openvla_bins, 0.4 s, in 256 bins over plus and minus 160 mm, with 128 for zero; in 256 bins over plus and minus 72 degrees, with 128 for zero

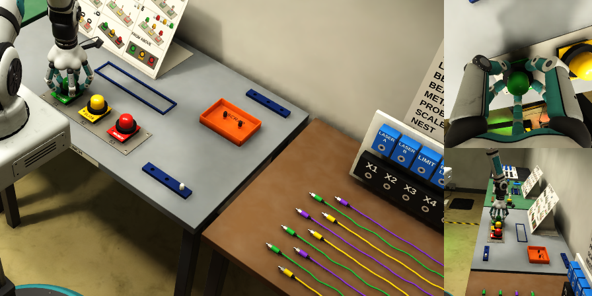R -442 -182 1721, -13 69 72, -30 66 -69, 53, tips 0 -35 146, 33 -11 146, 21 28 146, -20 28 146, -32 -10 147. Base. Camera 1214, 13 -68 -72

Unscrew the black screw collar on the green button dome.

128 128 128 127 130 130 90 128 124 129 133 127 129 132 132 130 124 132 130 122 126 130 128 128 128
